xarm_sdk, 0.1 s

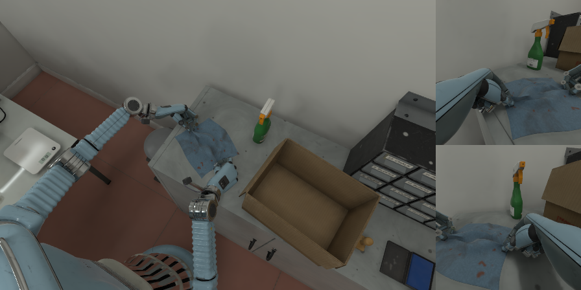R 563 -48 14, 26 58 -77, 92 -38 2, 0, tips 19 80 126, 18 94 128, 7 70 80, -10 65 58, -22 62 51. L 645 133 15, -26 -56 -79, -90 44 -1, 0, tips 17 -82 126, 18 -96 126, 7 -74 73, -10 -63 59, -22 -62 51. Camera 251 -236 927, 37 23 -90, 49 -87 -2
right.set_servo_cartesian([563.4, -48.0, 14.1, 178.6, -39.4, 68.2])
right.set_gripper_position(0)
right.move_thumb(18.8, 79.9, 126.2)
right.move_index(18.4, 94.3, 127.9)
right.move_middle(6.8, 70.1, 80.1)
right.move_ring(-9.9, 64.6, 57.9)
right.move_little(-21.7, 62.4, 51.1)
left.set_servo_cartesian([644.9, 133.3, 14.8, -179.0, -38.2, -116.8])
left.set_gripper_position(0)
left.move_thumb(16.8, -81.8, 125.5)
left.move_index(18.2, -95.6, 126.1)
left.move_middle(6.6, -74.3, 72.7)
left.move_ring(-9.7, -63.2, 58.7)
left.move_little(-21.8, -62.4, 51.2)

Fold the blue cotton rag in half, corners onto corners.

right.set_servo_cartesian([563.9, -48.5, 10.9, 178.9, -39.1, 68.0])
right.move_thumb(18.6, 101.1, 116.5)
right.move_index(23.2, 67.0, 115.4)
right.move_middle(6.7, 68.9, 76.4)
right.move_ring(-10.0, 64.4, 58.2)
right.move_little(-21.1, 61.9, 51.6)
left.set_servo_cartesian([644.3, 134.1, 9.7, -179.3, -38.1, -116.6])
left.move_thumb(18.0, -101.7, 116.4)
left.move_index(21.4, -74.2, 117.9)
left.move_middle(7.2, -71.7, 69.9)
left.move_ring(-9.6, -65.0, 57.8)
left.move_little(-20.9, -61.8, 51.4)
